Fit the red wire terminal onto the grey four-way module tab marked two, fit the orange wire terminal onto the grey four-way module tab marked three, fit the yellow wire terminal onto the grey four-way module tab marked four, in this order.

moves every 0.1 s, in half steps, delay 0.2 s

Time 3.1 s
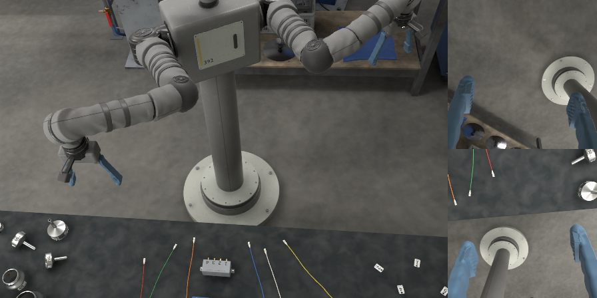C553 R383778432500600500400500504124e450737476 L621786551500600500406500465124e551743512

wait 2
L501500504502500500500
L504498510504500499500
L507496517508498497500
L512494524511498496500
L514492532515498495500e514528500
L517490540519498495500e518536499
L518488548523498494500e522542500
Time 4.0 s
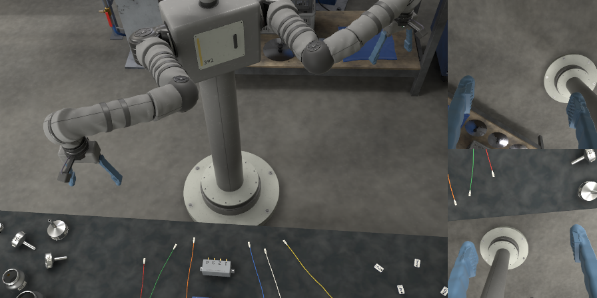C553 R383778432500600500400500504124e450737476 L622785553501600503407502464124e552744512

L521482553527498491500e523548502
L522476559531498491500e525554504
L521470563537496490500e527560505
L522462567541496489500e530566507
L520454568545496490500e530572511
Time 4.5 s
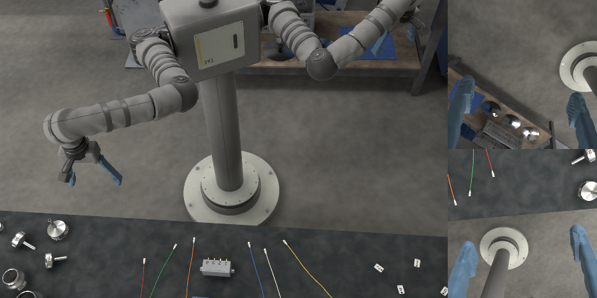C553 R383778432500600500400500504124e450737476 L627782564507597522408514464124e557755512

L518446568551496489500e533578515
L515436564555496488500e534584519
L512426559559498488500e532590523
L507416550563498487500e533594529
L503410538569496486500e532600535
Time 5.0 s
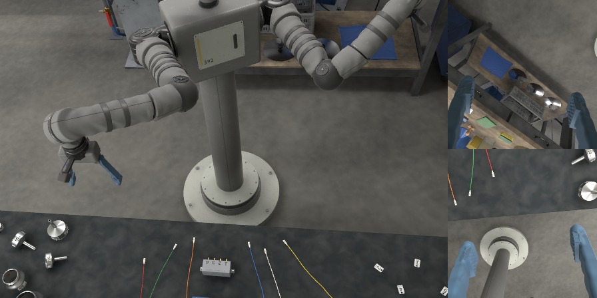C553 R383778432500600500400500504124e450737476 L630771578513584553410533470124e564770515

L496402521573496487500e534604543
L489396504577496487500e533608551
L480394481581496486500e533610559
L474396458585496487500e530612568
L466404431591496486500e527612576
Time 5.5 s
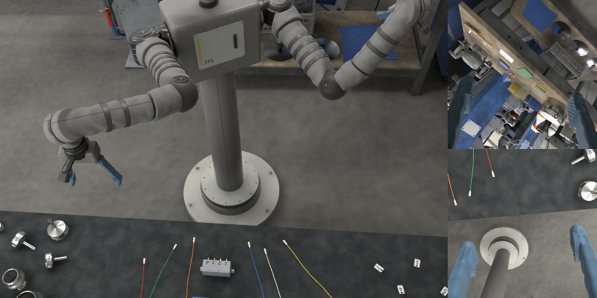C553 R383778432500600500400500504124e450737476 L630752583517547586415551489124e570791523

L457416406595496486500e525612587
L445434382599496483500e523610596
L433454361602494480500e520606606
L416478346605488476500e520600616
L397500339610480467500e520592628
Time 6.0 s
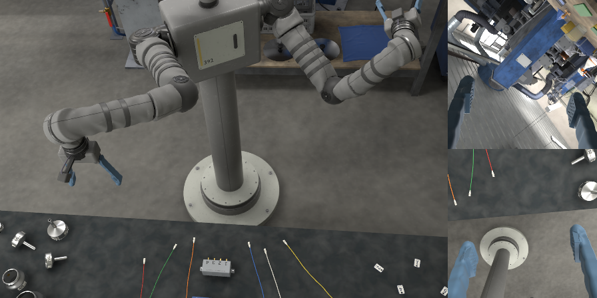C553 R383778432500600500400500504124e450737476 L623735570517491598420557519124e574809536

L372518336616472453500e522582638
L342536325623460436500e524570648
L322556308631450422500e528552649
L321576289630438417500e536528636
L338590280614428419500e544504610
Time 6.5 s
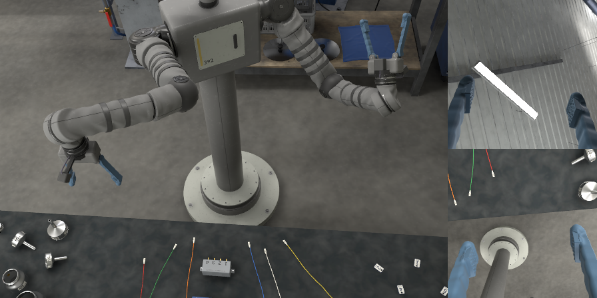C553 R383778432500600500400500504124e450737476 L601734537493423564428547550124e578827562

L351590282586418424500e553478574
L353578294552414426500e563454536
L348564317518416428500e570436506
L348556348496424430500e569426488
L356560375482432430500e566422482
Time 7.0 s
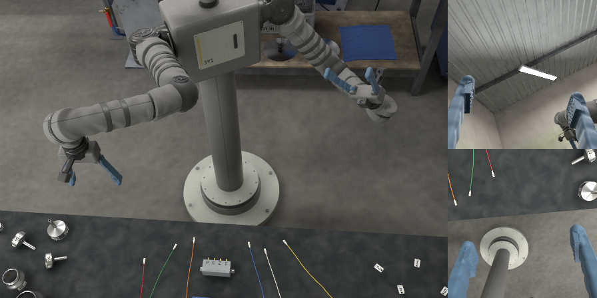C553 R383778432500600500400500504124e450737476 L564750491436426479426551545124e588826580

L370570395476438429500e562418483
L389584410473442426500e560416485
L409600420473444424500e557414490
L433616430472446420500e554414497
L459632440473450417500e551414501
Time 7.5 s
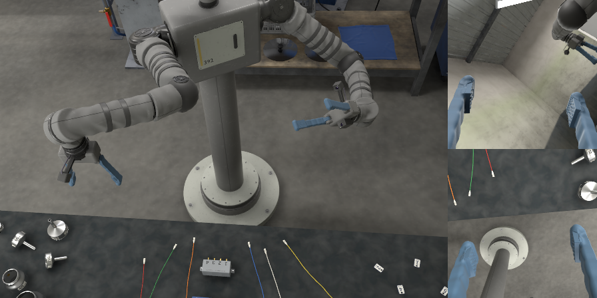C553 R383778432500600500400500504124e450737476 L537765466423456454448585505124e600811576

L485644450475452413500e548414506
L510652462479456412500e544416511
L535656468487458415500e539418514
L555654468504458432500e532426509
L562634459531456468500e521438494
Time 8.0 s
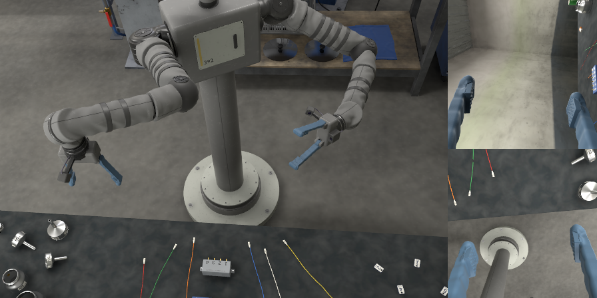C553 R383778432500600500400500504124e450737476 L531793455427490433506598479124e609796577

L550602451555456513500
L527568445570458551500
L502542443577458580500
L482528444580460596500
L469522449581462602500
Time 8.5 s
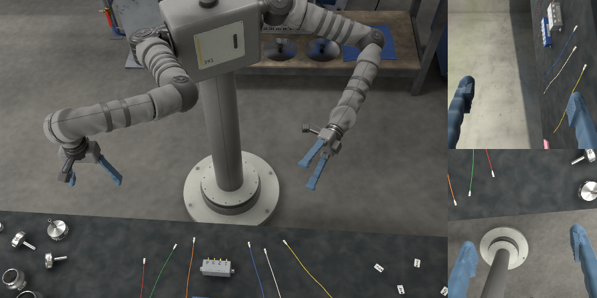C553 R383778432500600500400500504124e450737476 L540815446447516417511599511124e610788573

L458520457581464604500
L447522465581466602500
L441522474580466598500
L434524481579468594500
L429522490576470588500
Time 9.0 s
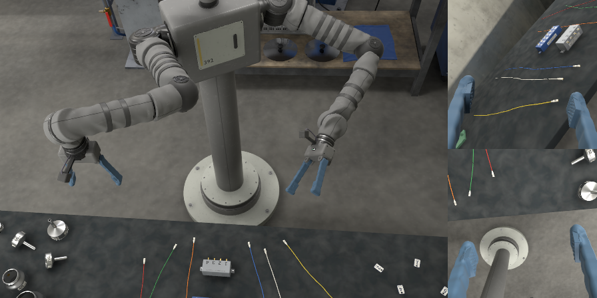C553 R383778432500600500400500504124e450737476 L534819437453527416446567551124e607788563

L426520497576472584500
L425520503575474578500e472498454
L422516509573476572500e474494454
L422514516570478565500e474492456
L422512520569480559500
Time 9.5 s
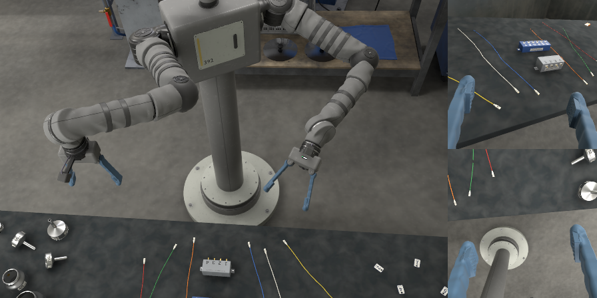C553 R383778432500600500400500504124e450737476 L520824434449540424415490552124e601790552

L425508523566482553500
L427504525563484550500
L430502528559484545500
L436500527556486539500
L440498529551488536500
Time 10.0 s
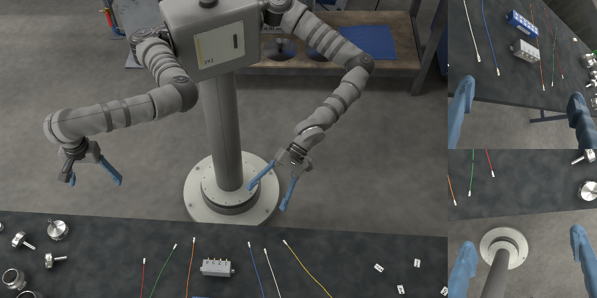C553 R383778432500600500400500504124e450737476 L503826439439551439428433518124e594788543

L446496528546490531500
L450496527543492527500
L457494524538494522500e483502483
L461494521534494519500
L467494518527496516500
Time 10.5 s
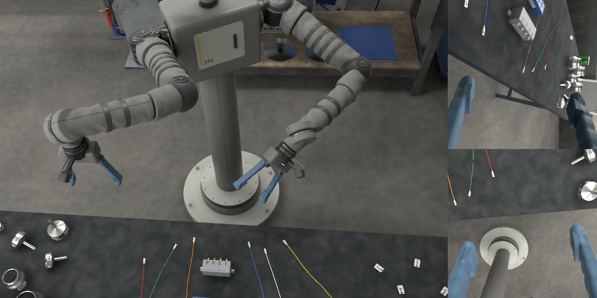C553 R383778432500600500400500504124e450737476 L492826444431554452445417486124e591787538

L474496515520496513500
L482496511516498509500
L487496508511498506500
hold
hold
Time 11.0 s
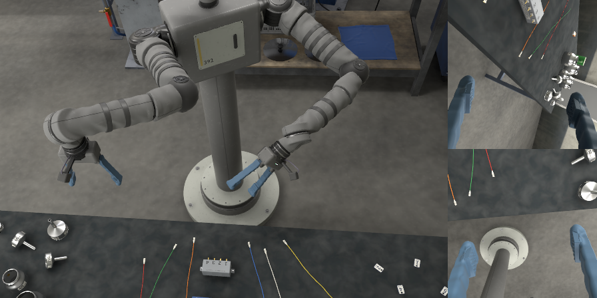C553 R383778432500600500400500504124e450737476 L486825447427555459454416470124e589787536

hold
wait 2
R496500501500500502500
R492502503501502504500
R485504507501502506500
R479506510503502508500
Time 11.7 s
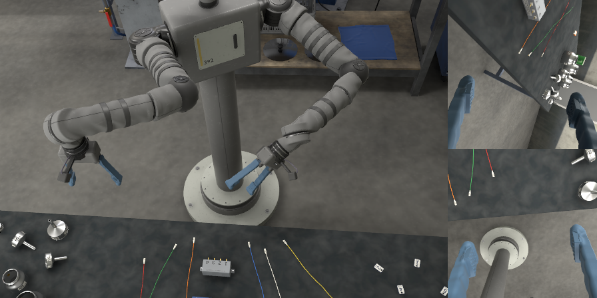C553 R383778432499600500400499504124e450737475 L485825448426555460455416469124e589787536

R472506513504504511500
R466506514505504515500
R460504517505506519500
R455504520508506521500
R450502525508506525500
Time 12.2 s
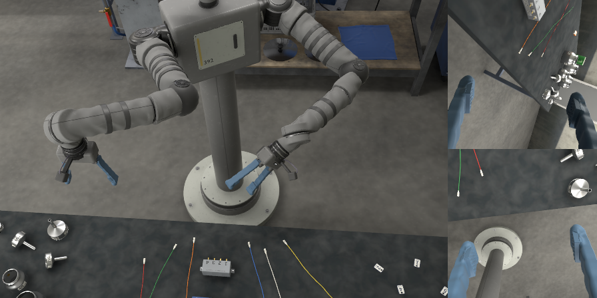C553 R379779434493600502400493506124e450740474 L485825448426555460455416469124e589787536

R446500528509506527500
R443496532509506531500
R441492535512506534500
R439488537512504536500
R440482539515504540500e495570495
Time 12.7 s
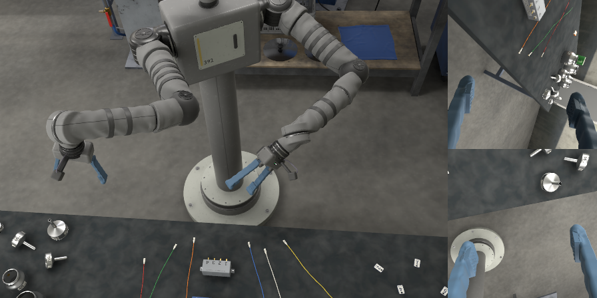C553 R368779439477597508403476509124e449750472 L485825448427555460455416469124e589787536

R440474541516504544500
R444466542518504548500
R450458541519502550500
R456450540521502551500
R466440538522500555500
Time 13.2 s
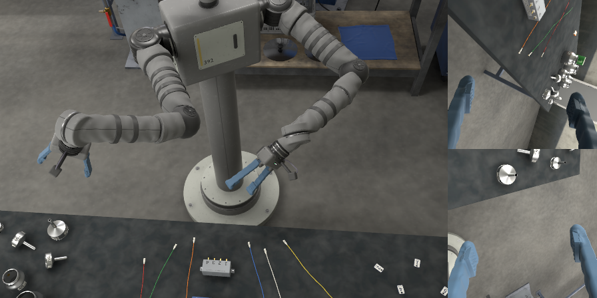C553 R355774448448583519416446507124e448768471 L485825448427555460455416469124e589787536

R478434534524498559500
R491426530527496560500
R504422526529494562500
R522418519529492564500e482610536
R541418513532490566500
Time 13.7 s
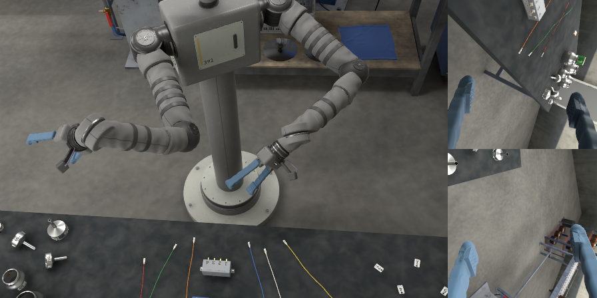C553 R349763454423557528440420498124e445785473 L485825448427555460455416469124e589787536

R562420505534490567500
R581424500536488569500
R601432495537486571500
R620442489539484572500
R629452482537484575500
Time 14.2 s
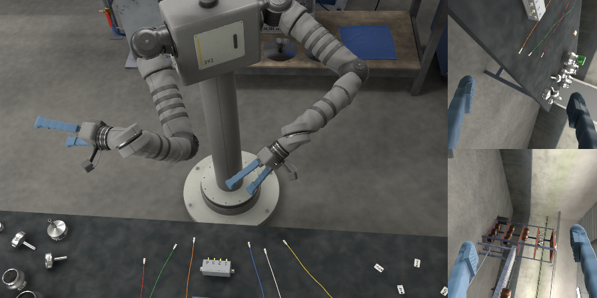C553 R358746457405510529482405475124e441807482 L485825448426555460455416469124e589787536

R609464471533488573500e398596565
R566472462524494567500e365566540
R519478458516498556500e340534516
R487478458510502547500e334508504
R471478460508504543500e332490501
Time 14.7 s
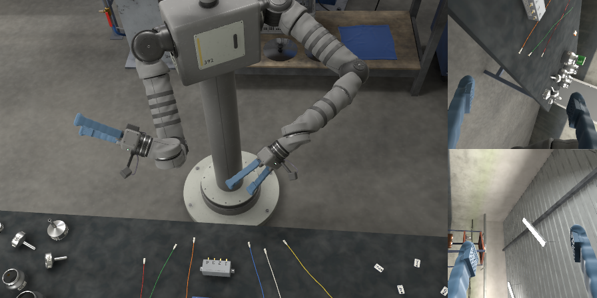C553 R380736453411457516531417454124e426828495 L485825448426555460455416469124e589787536

R463476460509506541500e334476504
R461476460511506541500e335464508
R459474462513506540500e340452514
R462472456513504542500e343440519
R487472427523492551500e350430524
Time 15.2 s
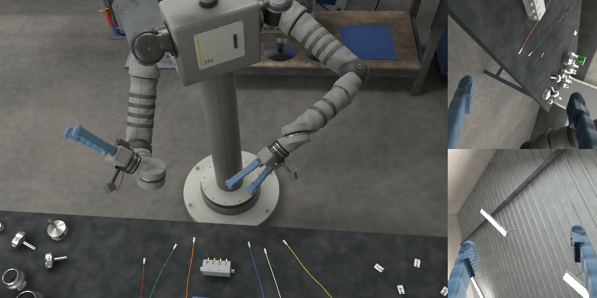C553 R375732444431429514556436447124e386825496 L485825448427555460455416469124e589787536

R543484373539468562500e370426523
R604514326558448567500e398434520
R653558305572436567500e425446515
R678606309580432565500e444456514
R687656325586434564500e450460515
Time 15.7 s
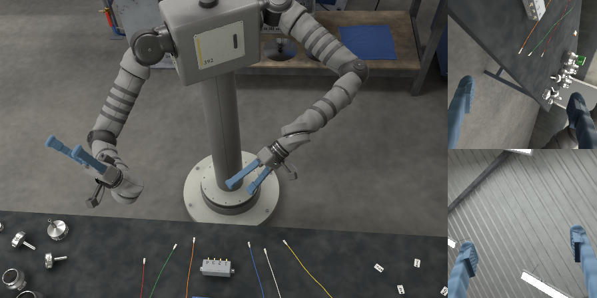C553 R381729421465407487583476449124e362812499 L485825448427555460455416469124e589787536

R683702348593438565500e452460516
R669744377596444564500
R645778410598448564500
R614796444598454564500
R577794476594460563500
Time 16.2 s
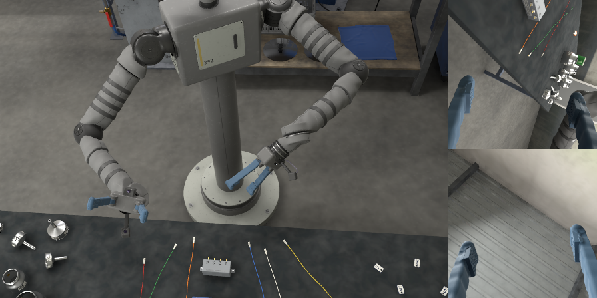C553 R417764389521430432593535493124e353805502 L485825448427555460455416469124e589787536

R535770504590466562500
R498732521583472559500
R468686528576478554500
R459632523569486545500
R477570510560490530500e485456496
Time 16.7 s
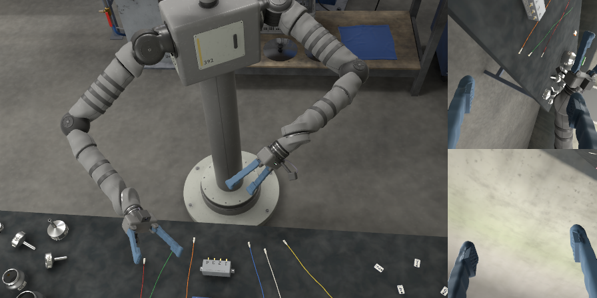C553 R428814385555490417571558540124e346796504 L485825448427555460455416469124e589787536

R520506497551488513500e507478481
R570452492541482503500e528494463
R607426498527470505500e541498446
R616440512512460520500e545490441
R598478528497452541500e541478444
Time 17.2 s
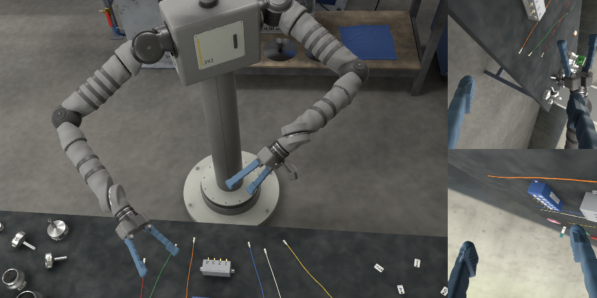C553 R430826387563534430553547571124e345787500 L485825448427555460455416469124e589787536

R567518537488446557500e532468452
R539542540481444566500e525460459
R517550538477444569500e522456464
R500550535477444567500e519454468
R487546531479446565500e518454473
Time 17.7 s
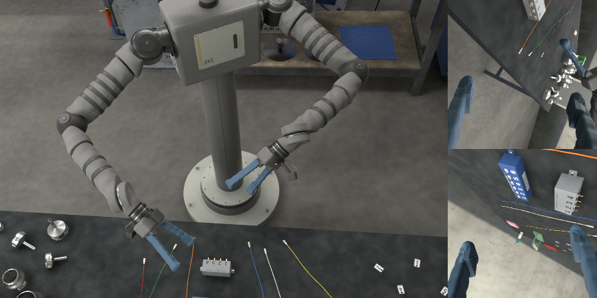C553 R445823392569551449515558580124e351783492 L485825448427555460455416469124e589787536

R475540529482448562500e516452475
R466534526484448560500e514452477
R455528524486450557500e513452480
R449524519487452555500e513452483
R442518518491454552500e512454486
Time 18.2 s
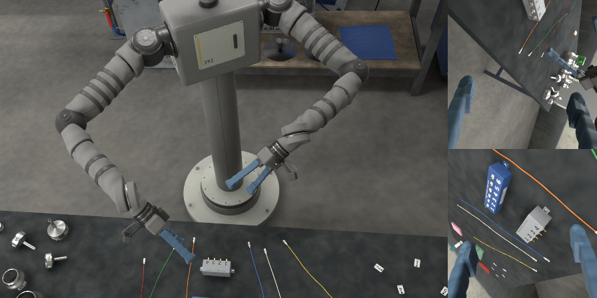C553 R443833398557574464459564565124e354774487 L485825448427555460455416469124e589787536

R440512515492456550500e510454488
R436508515496458545500e508456490
R433504514497462543500e507458493
R433500512499464539500e505460495
R435496511500468536500e505460495
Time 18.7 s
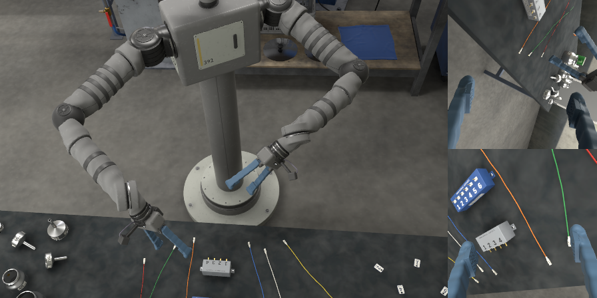C553 R431836402538589473421546540124e356765484 L485825448427555460455416469124e589787536

R435492511500470535500e506462497
R437490509502472532500e504464497
R441490508503474530500e504468499
R444490508504478526500e504472499
R449488509504480524500e502474500
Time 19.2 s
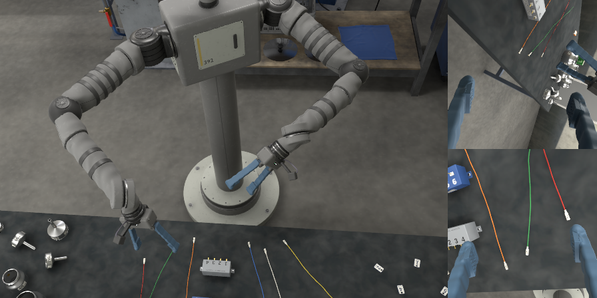C553 R417835404518596479404522517124e357756484 L485825448426555460455416469124e589787536

R453488508504482522500e502476502
R457488508503484518500e502478502
R463490507503486516500
R468490505504490513500
R474492504504492511500
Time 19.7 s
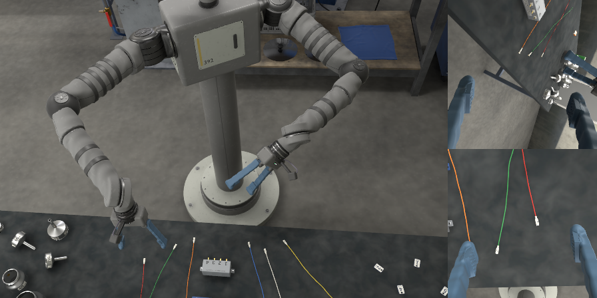C553 R408833406507598483400508505124e357752484 L485825448426555460455416469124e589787536

R480494503503494508500
R484496503501496506500
hold
hold
hold
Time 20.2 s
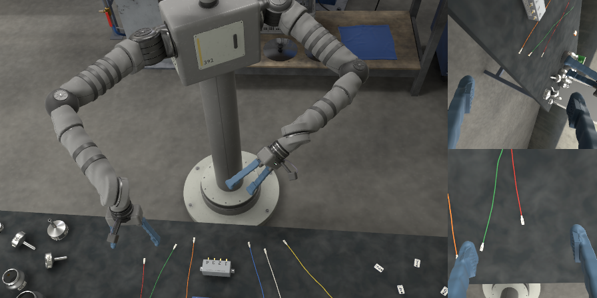C553 R402832407501599485400501499124e357750485 L485825448427555460455416469124e589787536

R499512496500500500460
R503528493500500500460
R504554487500500500460
R507572483
R506586479500500500460
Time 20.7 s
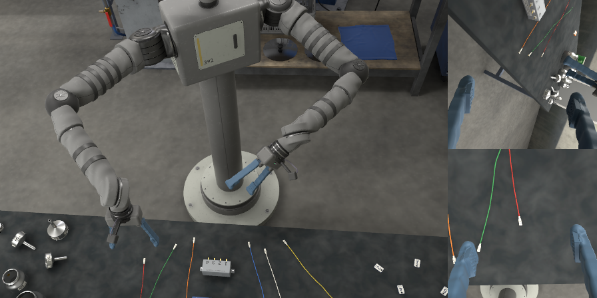C553 R402834406500599485400500499117e358751483 L485825448427555460455416469124e589787536

R507588481500498500460
R505576485500498500460
R503560491498500500460
R501536496
R502518500498500500460
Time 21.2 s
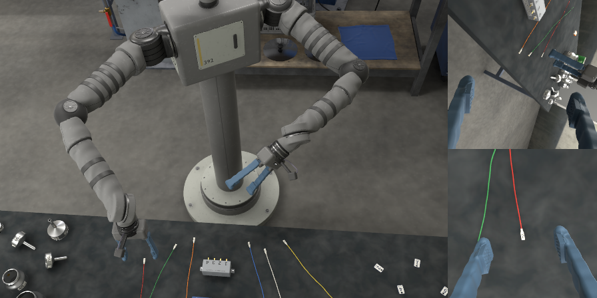C553 R403850402500599486400500498083e363758479 L485825448427555460455416469124e589787536

R502504500500500500461
hold
R500500500500500500500
hold
hold
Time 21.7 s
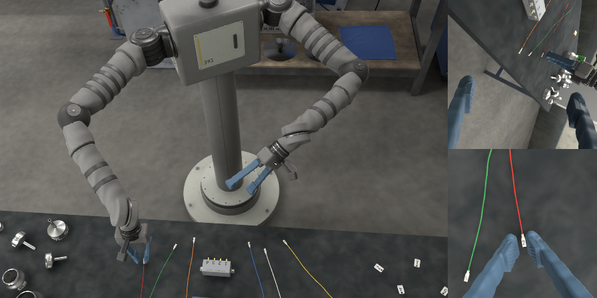C553 R403853402500599485400500498010e364759479 L485825448427555460455416469124e589787536

hold
R500508500
R500514500500500500503
R500520500500500500503
R500520500500500500503
R500518500500500500503
R500516500500500500495
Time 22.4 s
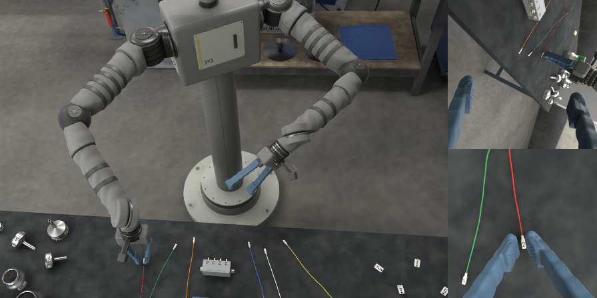C553 R403856402500599485400500498013e364760478 L485825448427555460455416469124e589787536

hold
hold
hold
hold
hold
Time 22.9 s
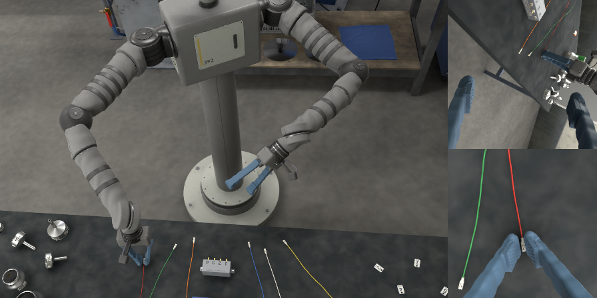C553 R403858402500599485400500498007e365761478 L485825448427555460455416469124e589787536

hold
R500502500
R500504500500500500504
R500506500500500500504
R500506500500500498504
hold
R500502500500500500497
hold
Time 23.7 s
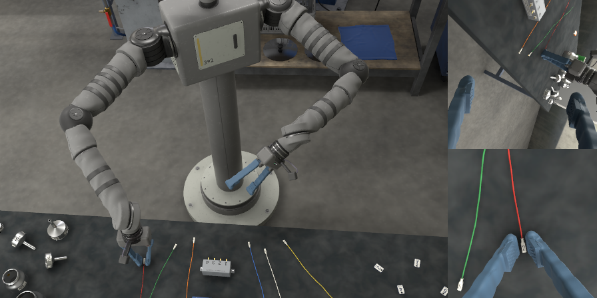C553 R403859402500599485400500498011e365762478 L485825448427555460455416469124e589787536

hold
hold
hold
hold
hold
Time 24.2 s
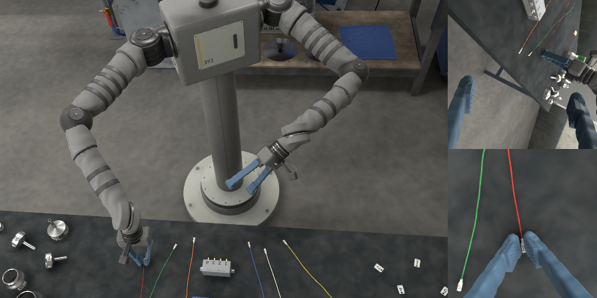C553 R403859402500599485400500498005e365762478 L485825448427555460455416469124e589787536

R500502500
hold
R500504500
hold
hold
hold
hold
R500502500500500500495
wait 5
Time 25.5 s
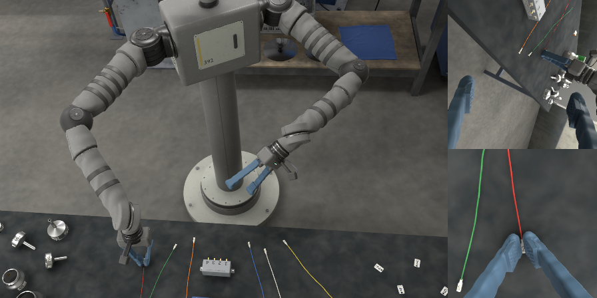C553 R404859402500599485400500498001e365762478 L485825448426555460455416469124e589787536

hold
hold
R500500500500500500509
R500498500
R500498498e502492500
